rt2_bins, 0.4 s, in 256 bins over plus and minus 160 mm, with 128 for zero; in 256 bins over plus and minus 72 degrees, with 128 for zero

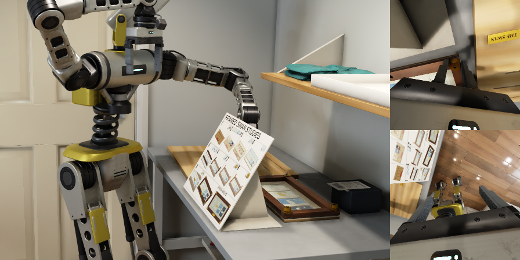R 303 -157 435, 0 0 -100, 0 -100 0, 110. L 411 268 48, 0 0 -100, -43 90 0, 32. Base. Camera 1465 -1404 600, -60 77 -20, 79 62 3

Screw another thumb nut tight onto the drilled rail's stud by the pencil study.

0 128 128 128 128 128 128 0 128 128 128 128 128 208 182 128 128 128
